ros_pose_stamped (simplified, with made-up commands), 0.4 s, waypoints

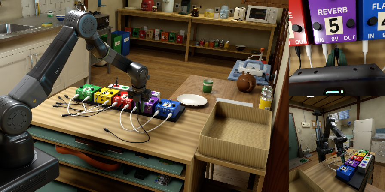R 706 -122 48, 25 7 -97, 23 -97 -1, 11. Base. Camera -536 -970 720, 77 52 -37, 57 -82 5
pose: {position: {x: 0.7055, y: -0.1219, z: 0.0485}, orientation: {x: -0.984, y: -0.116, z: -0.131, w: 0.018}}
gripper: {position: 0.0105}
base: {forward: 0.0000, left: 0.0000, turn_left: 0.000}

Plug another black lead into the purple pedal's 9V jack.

pose: {position: {x: 0.7056, y: -0.1204, z: 0.0486}, orientation: {x: -0.985, y: -0.116, z: -0.130, w: 0.018}}
gripper: {position: 0.0000}
base: {forward: 0.0001, left: 0.0000, turn_left: 0.000}
